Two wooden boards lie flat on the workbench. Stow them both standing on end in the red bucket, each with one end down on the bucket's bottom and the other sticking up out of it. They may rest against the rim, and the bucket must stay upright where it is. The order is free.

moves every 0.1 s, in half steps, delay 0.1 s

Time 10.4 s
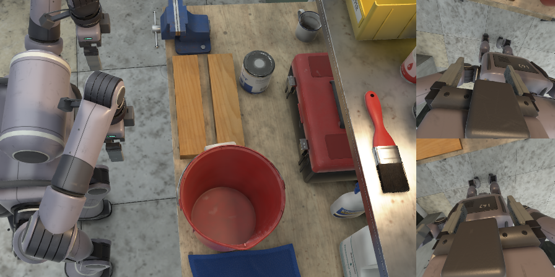C566 R467749360501600500508500400094e444725298 L450751418501600500509500400094e419731474

hold
R500496500 L500494500
R500484500e500484500 L500484500e500484500
R500474500e500472500 L500476500e499472502
R500476500e500472497 L500478500e500474503
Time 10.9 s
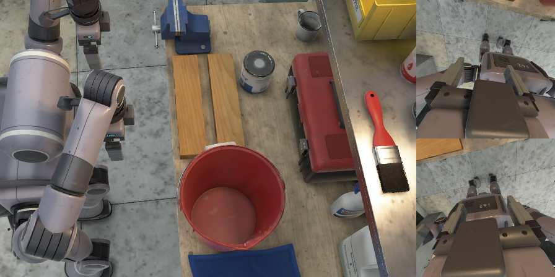C566 R467746360501600500508500400094e444724298 L450748418501600500509500400094e419730473

hold
L500498500
hold
L500498500
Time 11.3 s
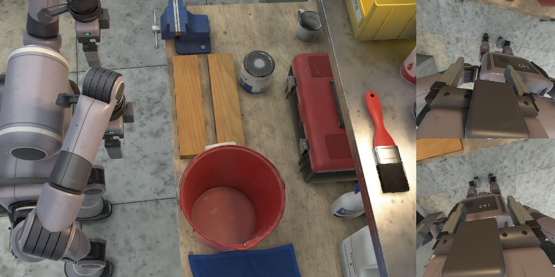C566 R467745360501600500508500400094e444720298 L450746418501600500509500400094e419726474

hold
L504502498499498502500
L516512490492492506500e520508504
L531524479484484510500e539516509
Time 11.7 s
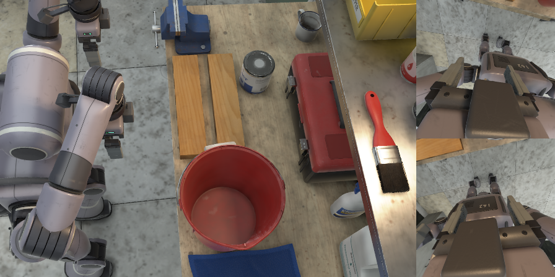C566 R467744360501600500508500400094e444720298 L450747418500600499510499401094e419726474

L546536468477474515500e542520512
L555546457470468520500e538520511
L558550450463460522500
L561552444462456520500
